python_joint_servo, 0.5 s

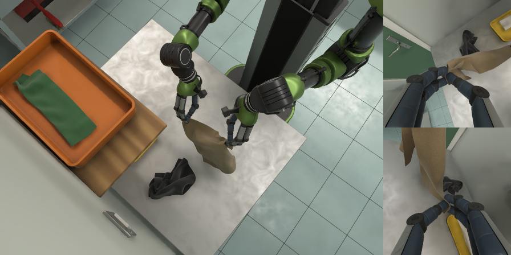R joints -11 -11 109 30 -93 13, 472 -48 1035, 63 40 -66, 78 -30 55, 0, tips 0 -5 145, 12 3 147, -12 3 147. L joints -14 -12 132 20 -100 68, 458 129 1141, 61 14 -78, -40 -79 -46, 0, tips 0 6 145, 12 -7 147, -12 -4 146. Torso joints 842. Base. Camera 729 210 2141, -21 -19 -96, -66 75 0
right.servo_j([-0.198, -0.188, 1.910, 0.519, -1.619, 0.224])
right.gripper.move(0.000)
right.move_thumb(0.000, -0.005, 0.145)
right.move_index(0.012, 0.003, 0.147)
right.move_middle(-0.012, 0.003, 0.147)
left.servo_j([-0.245, -0.207, 2.300, 0.352, -1.749, 1.188])
left.gripper.move(0.000)
left.move_thumb(0.000, 0.006, 0.145)
left.move_index(0.012, -0.007, 0.147)
left.move_middle(-0.012, -0.004, 0.146)
torso.move(0.842)
base.move(0.000, 0.000, 0.000)

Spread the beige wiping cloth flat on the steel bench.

right.servo_j([-0.251, -0.176, 1.983, 0.306, -1.704, 0.262])
right.move_thumb(0.000, 0.021, 0.130)
right.move_index(0.012, -0.017, 0.135)
right.move_middle(-0.012, -0.018, 0.135)
left.servo_j([-0.299, -0.189, 2.222, 0.208, -1.804, 0.890])
left.move_thumb(0.000, -0.018, 0.130)
left.move_index(0.012, 0.014, 0.136)
left.move_middle(-0.012, 0.015, 0.136)
